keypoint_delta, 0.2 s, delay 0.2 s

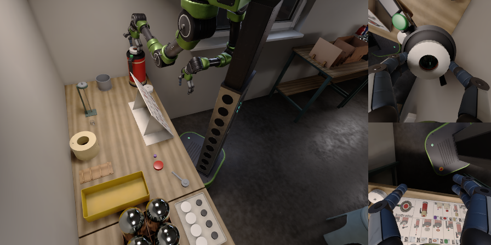R 100 872 1113, 0 100 0, 64 0 -77, 92, tips 0 -55 146, 12 54 147, -12 54 147. L -278 743 1356, 0 100 0, -68 0 73, 77, tips 0 46 145, 12 -48 147, -12 -48 146. Base. Camera 1041, 8 74 67, 99 -11 0

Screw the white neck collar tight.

R500500500496500504502500497t500500500i500500500m500500500 L499500499496500501507499499t500503500i500497500m500497500 B500500500
